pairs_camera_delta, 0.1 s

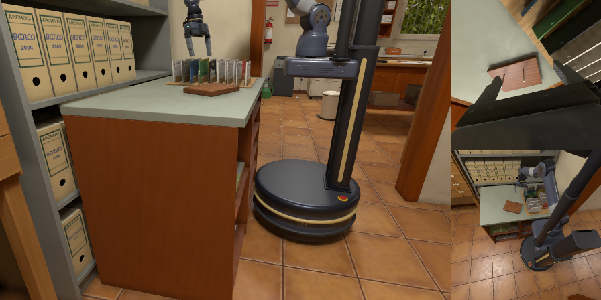R -110 -434 1159, 15 95 26, 58 -30 76, 110. Base. Camera 968, 1 -93 -38

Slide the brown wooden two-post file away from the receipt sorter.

position x=-5 y=+29 z=+9 rotation rx=-0.2 ry=-0.1 rz=+0.3 | base forward=+0 left=+0 turn_left=+0.0
